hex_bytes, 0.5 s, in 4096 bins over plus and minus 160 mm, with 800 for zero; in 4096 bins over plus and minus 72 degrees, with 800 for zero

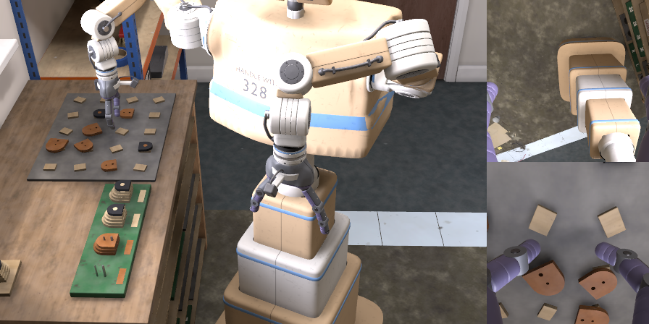R -422 1139 1700, -1 100 -1, -6 -1 -100, 50, tips 0 -34 146, 0 33 146. L 60 900 985, 0 100 0, -89 0 46, 126, tips 0 75 146, 0 -74 147. Base. Camera 2022, -2 61 79, 100 3 0

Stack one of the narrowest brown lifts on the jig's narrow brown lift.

8712A090E8078097F7992800800800800800800800800800800800800000800800800800800800800800800
